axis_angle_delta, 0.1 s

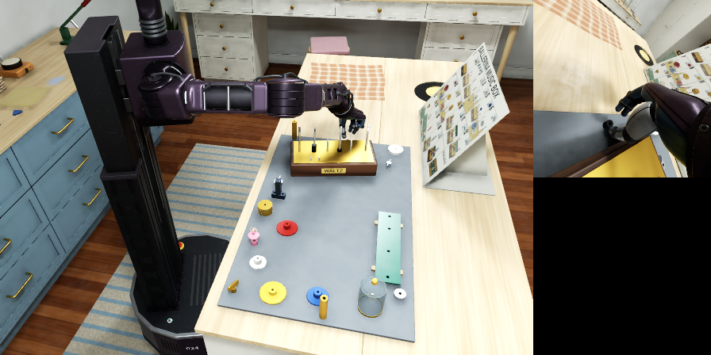R 598 -10 935, -1 0 -100, 79 62 0, 25, tips 12 20 104, 20 58 105, 5 58 105, -8 34 55, -18 33 49. Base. Camera 302 -1131 1704, 2 77 -64, 100 -6 -5

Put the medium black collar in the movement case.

position: 0.0 0.0 -0.2; rotation: 0.16 -0.89 -0.43 0.2; thumb: 0.0 0.0 0.0; middle: 0.0 0.0 0.0; little: 0.0 0.0 -0.1
base: 0.0 0.0 0.0
